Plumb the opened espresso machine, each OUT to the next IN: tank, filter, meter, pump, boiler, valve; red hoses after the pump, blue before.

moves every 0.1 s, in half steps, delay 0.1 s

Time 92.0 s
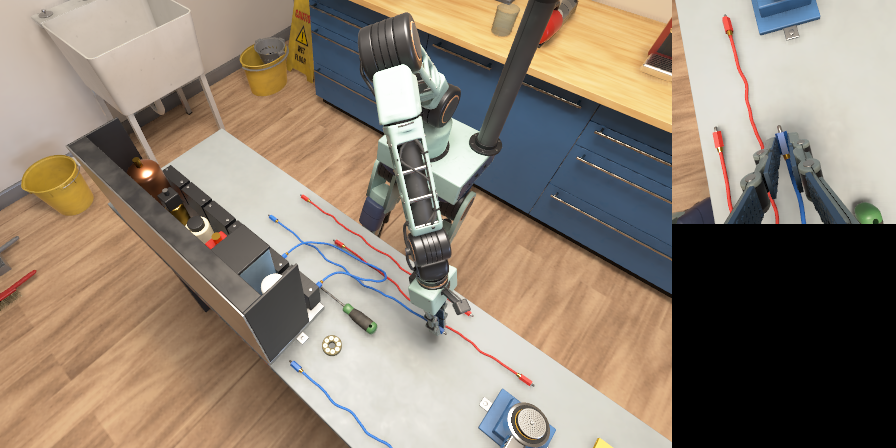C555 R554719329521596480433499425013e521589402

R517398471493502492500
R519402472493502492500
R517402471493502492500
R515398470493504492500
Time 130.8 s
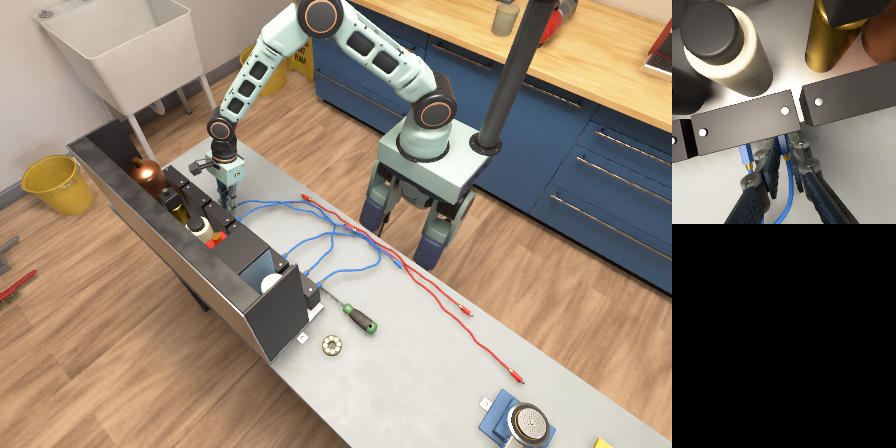C555 R415724423482597482426499568015e490596449

hold
R500498500500500500504
R501492503
R506482506500498500500
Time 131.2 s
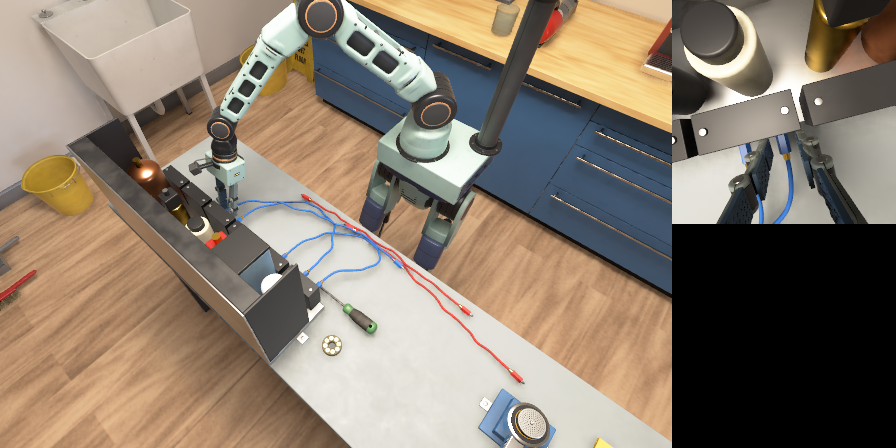C555 R415724423482597482426499568032e490596449

R515466513500494500500
R527454522500490500500
R539448525500484500500
R554450515498476499500
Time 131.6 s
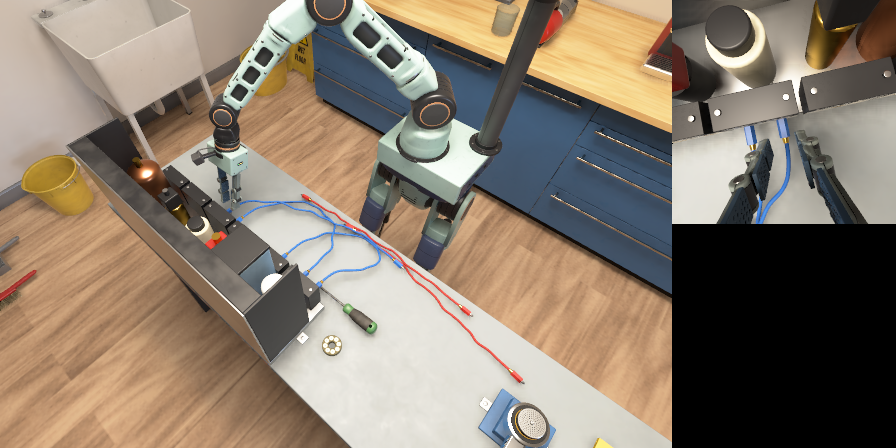C555 R421715427483597481421499562032e497589453

R567466495498472499500
R577480478501470498500
R587492460501468498500
R590498452500468500500
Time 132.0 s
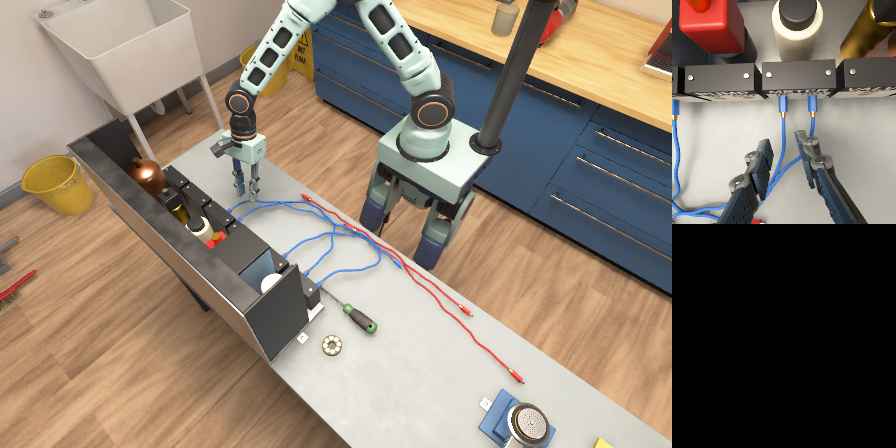C555 R434710425487597478411499546032e505583455

R591500451498470499500
R593500447499468497500
R589500450501468498500
R589500450501468498500
